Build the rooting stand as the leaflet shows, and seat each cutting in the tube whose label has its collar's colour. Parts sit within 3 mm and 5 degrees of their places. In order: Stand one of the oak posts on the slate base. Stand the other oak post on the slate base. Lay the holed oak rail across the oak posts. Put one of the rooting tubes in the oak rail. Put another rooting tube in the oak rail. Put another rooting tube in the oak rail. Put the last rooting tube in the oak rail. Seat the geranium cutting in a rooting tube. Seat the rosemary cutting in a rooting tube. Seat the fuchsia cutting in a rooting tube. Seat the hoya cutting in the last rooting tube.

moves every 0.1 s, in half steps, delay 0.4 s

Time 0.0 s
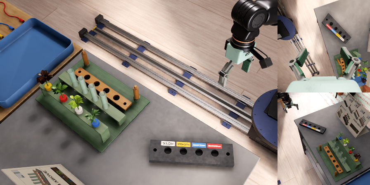C556 R565710406498598480421486440096e587661429

hold
B500496496
B500485484
B500470469
B501457456
B503447446
B505442440
B507441439
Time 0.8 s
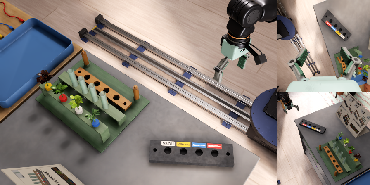C556 R556710416497598480419486444096e580661438

B509445443
B511453451
B510465462
B506479476
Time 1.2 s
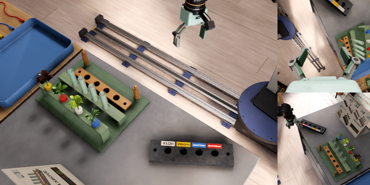C556 R525710457494598481410486459096e552661474

B502492490
hold
hold
hold
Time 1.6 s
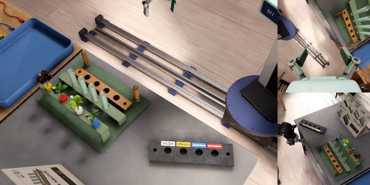C556 R506710487492598481406486470096e535661500

hold
R498502499500502500460
R483508499498508499460
R461518499497518497460
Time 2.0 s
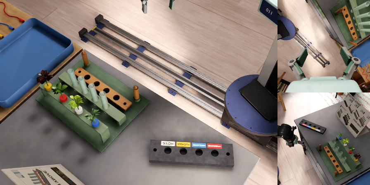C556 R506710486491598482406486470096e535661500

R434530497495530496464
R415538496495538496500
R401544497493544495500
R397546497493548495500
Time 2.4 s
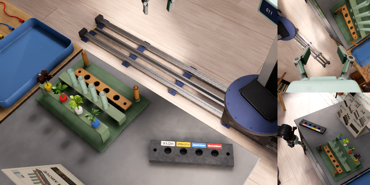C556 R504711486491598481405486474057e533662500

R395548496493550495500
R395548496493550497500
R395548496493550497500
R394548498490548498500
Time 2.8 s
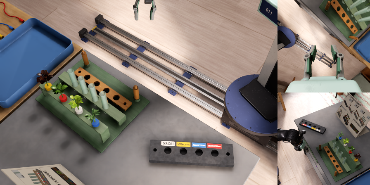C556 R488718486490598481401489498047e518668500

R392548497490548498500
R393548495491548500500
R395548496491550500500
R395546496491550500500
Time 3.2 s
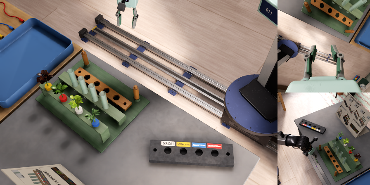C556 R471726485486597480404492526047e503675500

R395546496491550500500
R393546495491548500500
R395548496490548502500
R397550497492548503500
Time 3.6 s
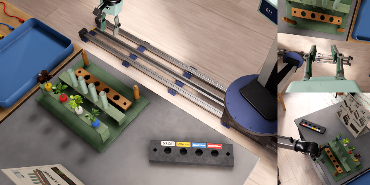C556 R453734485481596479415495553047e488682499

R408560497491548505500
R423570497492546503500
R449568497494538504500
R472560499496530505500
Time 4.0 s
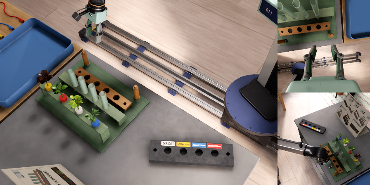C556 R433743484474595481436498577047e474689498

R489538500498518504500
hold
hold
hold
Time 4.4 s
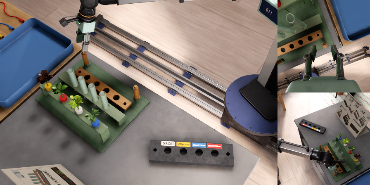C556 R425753484469594483453500588047e467700496

hold
hold
hold
hold
hold
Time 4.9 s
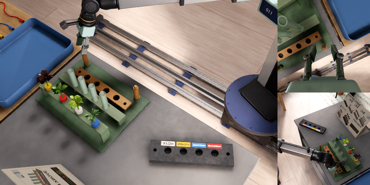C556 R424756484467593484456500590047e468702496

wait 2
R500524500
R500548500
R498568499
R498574499
R498564499
R500546500
R500526500
hold
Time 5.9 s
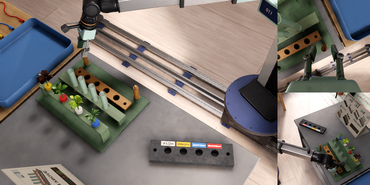C556 R424763484468593484456500590047e467710496

hold
R500502500500500500460
R500502500500500500460
R500500500500500500460
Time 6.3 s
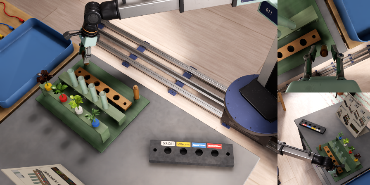C556 R424771484467593484456500590047e467715495

R500500500500500500460
R500500500500500500478
hold
hold
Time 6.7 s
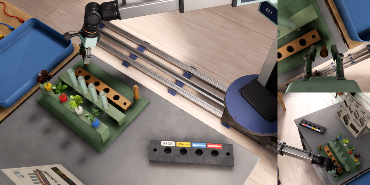C556 R424771484467593484456500590022e467716495

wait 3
R500476500
R501452498
R511426485500496500500
R526420465500490500500
R547440436500486500500
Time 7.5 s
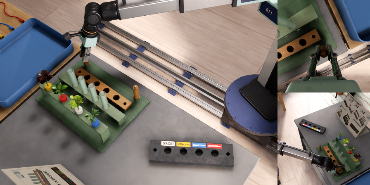C556 R424771484467593484456500590021e467715495

R565466410500484500500
R576488394500484500500
R581496389500484500500
R581498387498482499500
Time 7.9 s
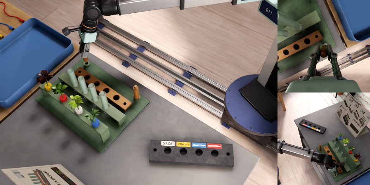C556 R426760481468593483453500588021e470705492

R581500387498482499500
R581500387498482499500
R581500387500484500500
R581500387500484500500
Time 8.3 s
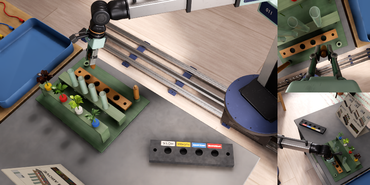C556 R439757463469593481445499584021e482703478

R581500387500484500500
R581500389498482499500
R583500390498482499500
R583500390498482499500
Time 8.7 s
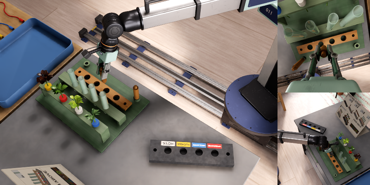C556 R452757444472593477437500578021e494703463

R581500387500484500500
R581498387500484500500
R581498387500482500500
R581498387498482499500
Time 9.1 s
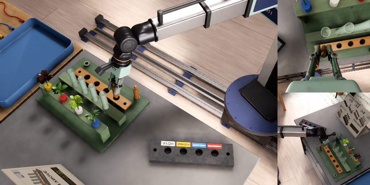C556 R466757426474593474430500571021e505703448

R581500387499482497500
R581500387499484497500
R581502389500484500500
R578512394500484500500
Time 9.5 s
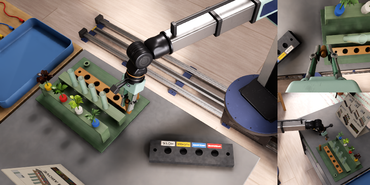C556 R479757407476593472423499564021e516703433

R569524406500484500500
R548540434498486499500
R527548464498490499500
R511538485
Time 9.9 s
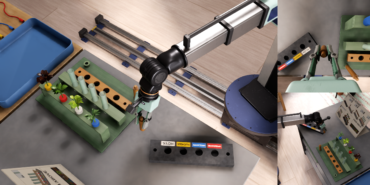C556 R494757385480593470417500556021e526703418

hold
hold
hold
hold
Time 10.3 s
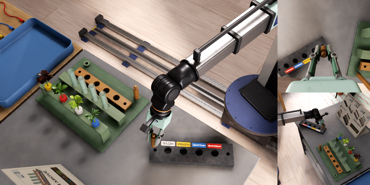C556 R501763377482593469414500550021e530709411

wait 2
R502508501
R502516501502500501500
R502522501
R500524500
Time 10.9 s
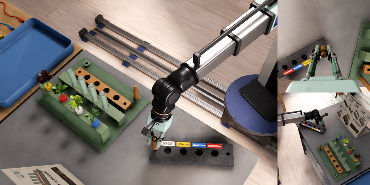C556 R501765377482593468413500550021e530710411

R500524500
R500522500
R500516500
hold
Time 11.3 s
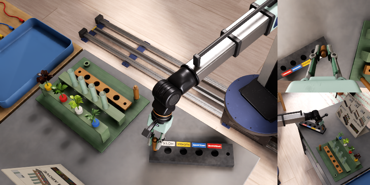C556 R501768377482593469413500550021e530713411

hold
hold
hold
R500502500500500500515
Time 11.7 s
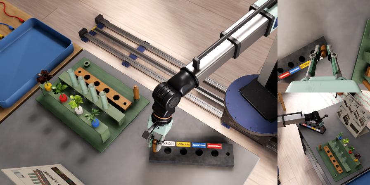C556 R501771377482593469413500550021e530715410

hold
hold
hold
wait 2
R500478500
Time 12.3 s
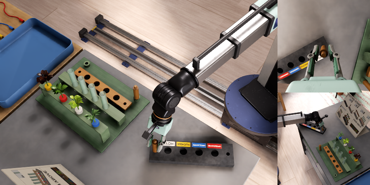C556 R501771377482593469413500550036e530715411

R500454500
R499422502500502500500
R496406509500504500510
R489408536501508498500
R480422567503512499500
R470448596503514499500
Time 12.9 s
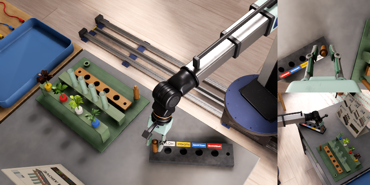C556 R501767377482593469413500550036e530710411

R464470613503516499500
R460486622503516499500
R459490626503516497500
R461490625503516497500
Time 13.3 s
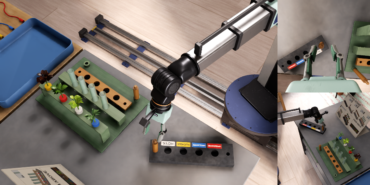C556 R499752384481594470416500554046e529698418

R461490625503516499500
R461492625503516499500
R461494625503516499500
R463508617503514497500
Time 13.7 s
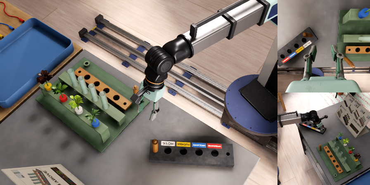C556 R492749404479594474421500562046e525696435

R466524603503514497500
R478540571501512498500
R487546540
R495534515500506500500
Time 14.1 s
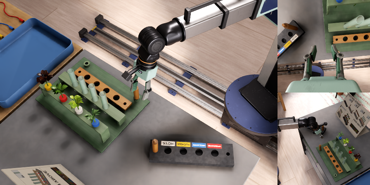C556 R486748425478595477427500569046e520695451

hold
R499506502
R500502500502500501500
hold
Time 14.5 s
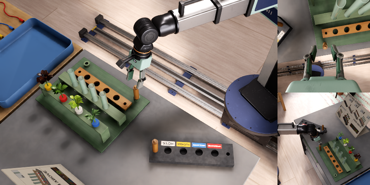C556 R482754436478595478431501573046e518700458

R500500500
hold
hold
R500524500
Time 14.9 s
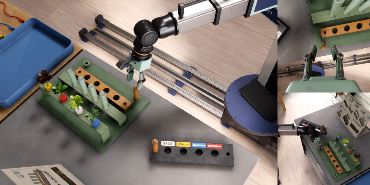C556 R482755437477595479432500574046e518701458

R500548500
R498570499
R498574499
R500562500
R502546501
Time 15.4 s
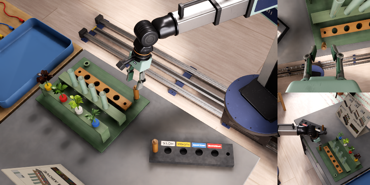C556 R482757437477595479432500573046e518704458

R500526500
hold
hold
hold
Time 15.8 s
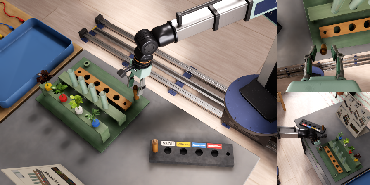C556 R482769437477595479432500574046e518713458

R500500500500500500460
R500500500500500500460
R500500500500500500460
R500500500500500500472
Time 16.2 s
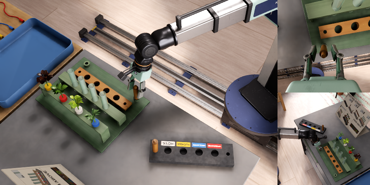C556 R482771436477595479432500573046e518714458

hold
hold
hold
hold
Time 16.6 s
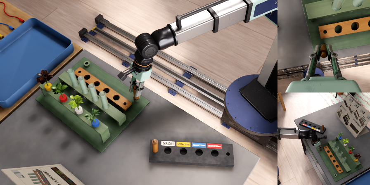C556 R482771436477595479432500573021e518714458

R500478500
R503454497
R518428488500494500500
R535420474500488500500
R564438453500484500500
R587464435500482500500
R602488424500480500500
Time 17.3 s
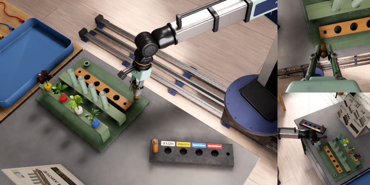C556 R482766436477595479432500573020e519709458

R608496420498480499500
R609498419498480499500
R611500419499480497500
R610500417501480498500
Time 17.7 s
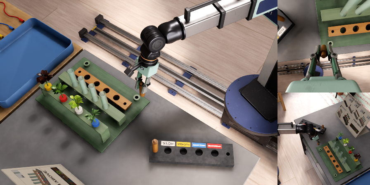C556 R493757428479595477426499567020e529702451

R611500419500478500500
R609500419500478500500
R611500419498480499500
R609500419498480499500
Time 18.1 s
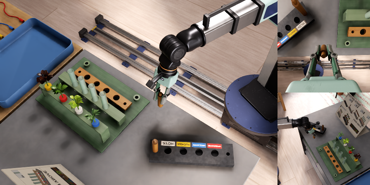C556 R511757415482595475419500558020e544702441

R611500419498480499500
R611500419500480500500
R612500418501480498500
R612500418501478498500
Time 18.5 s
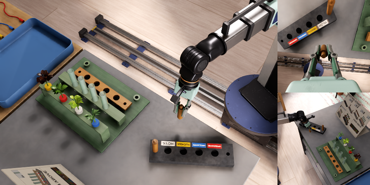C556 R530757401485595473412500548020e559702431

R609500419499478497500
R605510423498480499500
R593522431498482499500
R566538452498486499500
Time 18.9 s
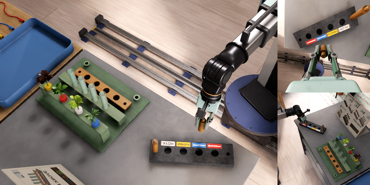C556 R548757387488595472407499537020e573702420

R538546473498488499500
R516536489
R503520497
hold
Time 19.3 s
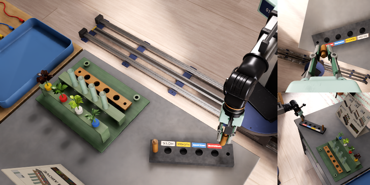C556 R565759374491595470404500526020e585705411

hold
hold
hold
hold
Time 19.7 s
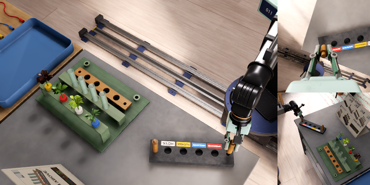C556 R568764372493595469403500523020e586709410

R501508498
R501516498502500501500
R501522498
R501522498
R500524500
R502524501
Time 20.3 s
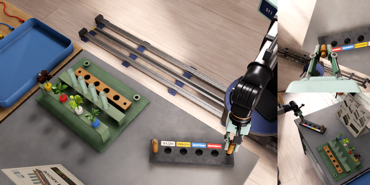C556 R568765372493595469403500523020e586709410

hold
R500508500
hold
hold
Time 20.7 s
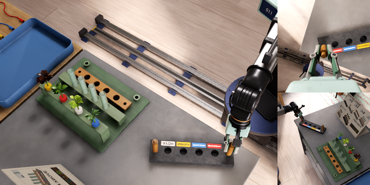C556 R568769372493595470403500523020e586713410

R500500500500500500516
hold
hold
hold
hold
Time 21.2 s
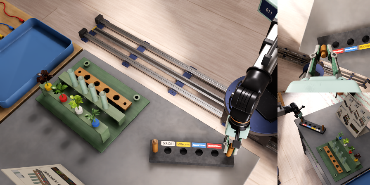C556 R568771372493595470403500522020e586714410

hold
hold
hold
R500476500
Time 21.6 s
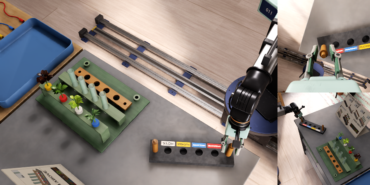C556 R569771372493595470403500522037e586714410

R497450501
R494418504500496500500
R485402509503490499519
R458412527505482498500
R426438546507478499500
R399468561507474499500
R387488571507472499500
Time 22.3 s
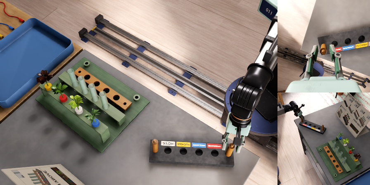C556 R568762372493595470402500521037e585704410

R381498573509472500500
R381502575509472500500
R379504574508472501500
R381504575508472501500
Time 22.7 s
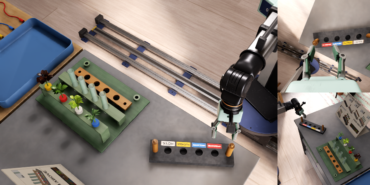C556 R556752380497596473400500509056e571697416

R381504575508472501500
R381504575508472501500
R379504574508472501500
R378504576510472502500
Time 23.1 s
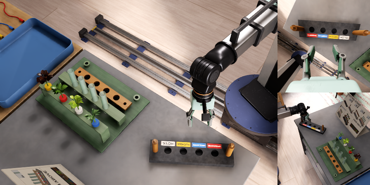C556 R536752392502597477400500492056e551697423

R379502574509472504500
R381502575509472504500
R381502575507472503500
R381504575507472503500
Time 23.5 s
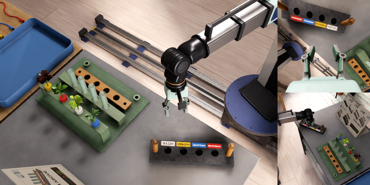C556 R513752406505598483403500474056e531697431

R378504576507474503500
R379504574507474505500
R379504574507472505500
R381504575508472506500
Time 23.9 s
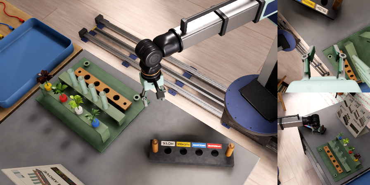C556 R493753419506599488409500458056e512697438

R381502575508472506500
R381504575508472506500
R381514575507472505500
R387532569507472505500
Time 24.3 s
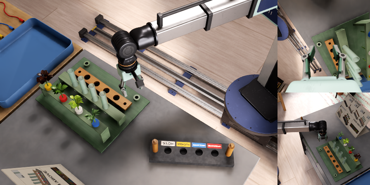C556 R475754430505600492416500446056e493697446

R408560556507474505500
R434584541506476507500
R464588524504482506500
R482574512503488503500
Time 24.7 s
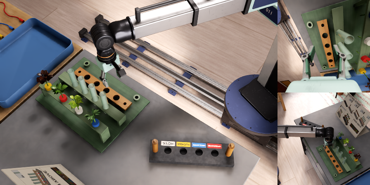C556 R455755443503600497426500433056e475699454

R494546504
hold
R500508500
hold
